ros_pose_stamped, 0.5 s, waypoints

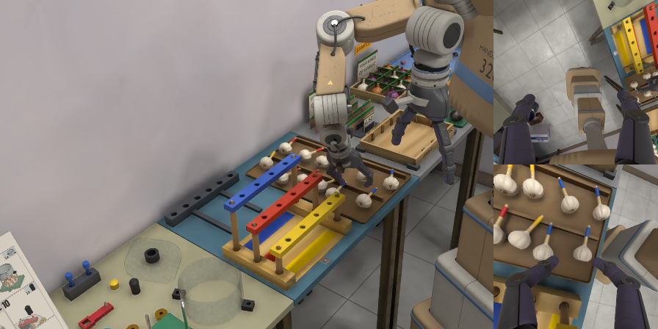R 281 -302 92, -39 -17 -91, -63 77 13, 52, tips 0 -35 146, 0 34 147. L 399 92 430, 0 0 -100, 0 -100 0, 126, tips 0 75 146, 0 -74 147. Base. Camera 989 771 994, -29 -79 -54, -91 40 -8
right_pose: {position: {x: 0.2811, y: -0.3017, z: 0.0925}, orientation: {x: 0.341, y: -0.915, z: 0.011, w: 0.216}}
right_gripper: {position: 0.0522}
right_thumb: {thumb_x: 0.0000, thumb_y: -0.0349, thumb_z: 0.1457}
right_index: {index_x: 0.0000, index_y: 0.0339, index_z: 0.1468}
left_pose: {position: {x: 0.3993, y: 0.0923, z: 0.4295}, orientation: {x: -1.000, y: 0.000, z: 0.001, w: 0.001}}
left_gripper: {position: 0.1261}
left_thumb: {thumb_x: 0.0000, thumb_y: 0.0746, thumb_z: 0.1460}
left_index: {index_x: 0.0000, index_y: -0.0740, index_z: 0.1466}
base: {forward: 0.0000, left: 0.0000, turn_left: 0.000}

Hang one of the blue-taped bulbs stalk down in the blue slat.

right_pose: {position: {x: 0.2641, y: -0.2840, z: 0.0599}, orientation: {x: 0.375, y: -0.887, z: 0.018, w: 0.268}}
right_gripper: {position: 0.0517}
right_thumb: {thumb_x: 0.0000, thumb_y: -0.0346, thumb_z: 0.1457}
right_index: {index_x: 0.0000, index_y: 0.0342, index_z: 0.1468}
left_pose: {position: {x: 0.3991, y: 0.0929, z: 0.4296}, orientation: {x: -1.000, y: 0.000, z: 0.001, w: 0.001}}
base: {forward: -0.0001, left: 0.0000, turn_left: 0.000}
